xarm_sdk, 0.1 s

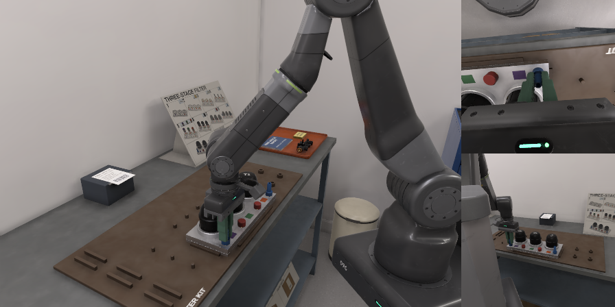R 428 -195 59, 0 0 -100, 73 68 0, 12. Base. Camera 615 435 543, -28 -88 -38, -95 30 0
arm.set_servo_cartesian([428.4, -195.5, 59.5, 180.0, -0.1, 133.1])
arm.set_gripper_position(90)
base.move(0.0, 0.0, 0.0)

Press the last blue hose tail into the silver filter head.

arm.set_servo_cartesian([428.3, -195.5, 59.8, 180.0, 0.0, 133.1])
arm.set_gripper_position(0)
base.move(0.1, 0.0, 0.0)
